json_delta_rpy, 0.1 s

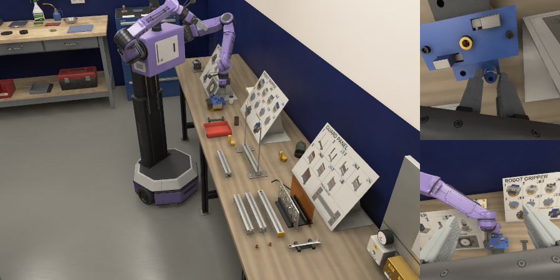R 389 48 560, 47 67 -57, 82 -57 0, 94. L 433 183 85, 0 0 -100, -50 87 0, 24. Base. Camera 1741 -1558 1138, -53 65 -54, 78 63 -2

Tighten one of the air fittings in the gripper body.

{"left": {"position": {"x": -1.7, "y": 0.8, "z": -0.1}, "rotation": {"roll": 0.0, "pitch": 0.1, "yaw": 12.5}, "grip": 0.34}}
